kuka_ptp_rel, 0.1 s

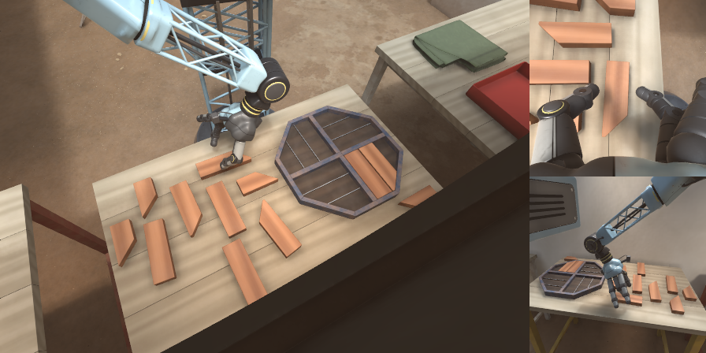R joints 42 87 41 126 56 -86 83, 490 -127 879, 9 -57 -82, -98 -20 3, 64, tips 0 -45 176, 30 125 157, 0 43 178, -30 125 157. Torso joints 787. Base. Camera 983 -105 1586, -47 12 -88, 22 97 1

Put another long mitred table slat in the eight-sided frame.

PTP_REL {A1 -0.07, A2 0.40, A3 -0.35, A4 -0.41, A5 -0.37, A6 0.18, A7 0.04}
GRIP(64.5)
